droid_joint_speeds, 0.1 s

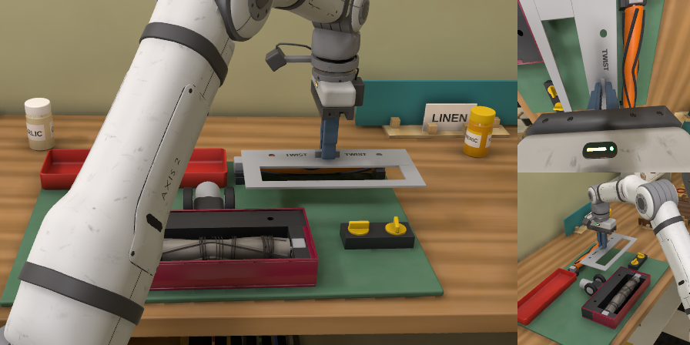R joints 9 40 72 0 67 -120, 697 -100 94, 1 -1 -100, 93 37 1, 7. Torso joints 418. Base. Camera -309 -279 587, 85 24 -47, 29 -96 3

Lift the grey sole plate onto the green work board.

[0.00, 0.08, 0.05, 0.00, -0.13, 0.00, 1.00, -0.001, 0.000, 0.000, 0.00]
